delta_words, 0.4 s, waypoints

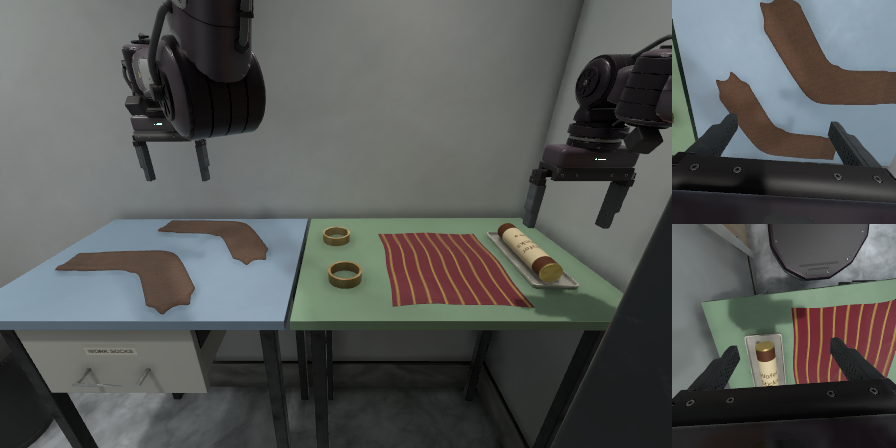R 384 208 459, 0 100 0, -100 0 4, 110. L -341 172 630, 0 100 0, -100 0 4, 110. Base. Camera 379, 0 42 91, 100 1 0

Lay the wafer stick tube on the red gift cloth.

R down 7 tipaway 0 L down 7 tipaway 0 B500500500
